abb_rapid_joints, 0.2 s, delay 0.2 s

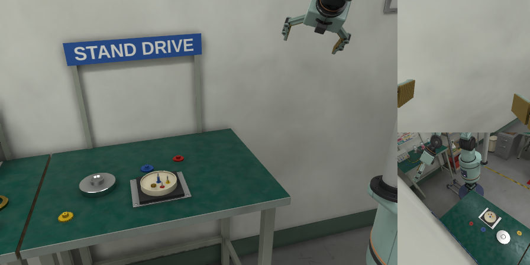R joints -10 13 146 -139 34 3, 674 -11 365, 74 -24 -63, -49 -83 -26, 176. Torso joints 153. Base. Camera -438 713 585, 88 -21 -42, -25 -97 -4
MoveAbsJ [-10.1,13.3,146.3,-139.2,34.2,2.6], vmax, fine, tool0;
g_MoveTo 175.9;
Set_torso [152.8];
Set_base [0.0,0.0,0.0];

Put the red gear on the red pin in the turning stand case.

MoveAbsJ [-11.6,14.1,146.2,-139.3,34.5,2.6], vmax, fine, tool0;
g_MoveTo 135.9;
Set_base [0.0,-0.4,0.0];
